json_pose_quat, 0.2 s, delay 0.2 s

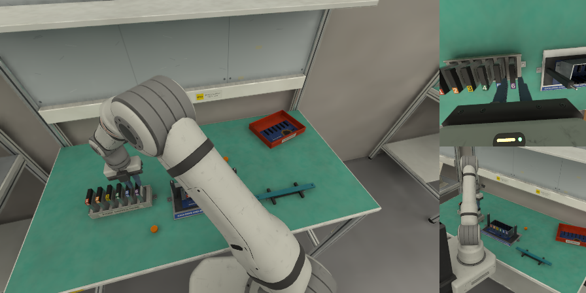R 438 442 127, 1 -6 -100, 20 -98 6, 22. Base. Camera 4 146 775, 68 -4 -73, -5 -100 0
{"arm": {"position": [0.438, 0.442, 0.127], "rotation": [0.029, 0.994, 0.101, 0.000], "gripper": 0.022}, "base": [0.000, 0.000, 0.000]}

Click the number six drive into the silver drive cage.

{"arm": {"position": [0.439, 0.442, 0.124], "rotation": [0.028, 0.995, 0.098, -0.002]}}
